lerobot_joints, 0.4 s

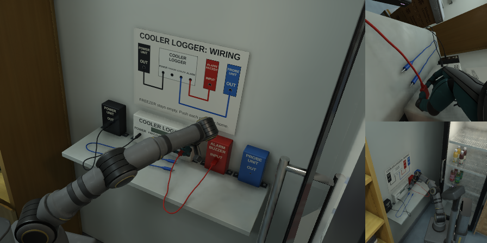R joints 69 47 41 54 14 85 -130, 485 -295 47, 44 -9 -89, 15 99 -3, 6, tips 16 25 91, 15 51 92, 6 38 52. Torso joints 448. Base. Camera -459 -454 746, 85 15 -51, 21 -97 7
{"j1.pos": 68.7, "j2.pos": 47.1, "j3.pos": 41.5, "j4.pos": 54.1, "j5.pos": 13.9, "j6.pos": 85.2, "j7.pos": -129.7, "grip.pos": 8, "thumb_x.pos": 16.0, "thumb_y.pos": 25.4, "thumb_z.pos": 90.7, "index_x.pos": 15.0, "index_y.pos": 50.6, "index_z.pos": 91.7, "middle_x.pos": 5.7, "middle_y.pos": 37.7, "middle_z.pos": 52.4, "t1.pos": 447.7, "forward.pos": 0.0, "left.pos": 0.0, "turn_left.pos": 0.0}

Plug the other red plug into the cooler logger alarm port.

{"j1.pos": 68.2, "j2.pos": 47.1, "j3.pos": 41.5, "j4.pos": 54.2, "j5.pos": 13.9, "j6.pos": 84.7, "j7.pos": -129.3, "grip.pos": 0, "thumb_x.pos": 15.9, "thumb_y.pos": 32.4, "thumb_z.pos": 87.7, "index_x.pos": 15.7, "index_y.pos": 44.2, "index_z.pos": 88.7, "middle_x.pos": 5.7, "middle_y.pos": 37.5, "middle_z.pos": 53.1, "t1.pos": 447.8, "forward.pos": 0.1, "left.pos": 0.0, "turn_left.pos": 0.0}
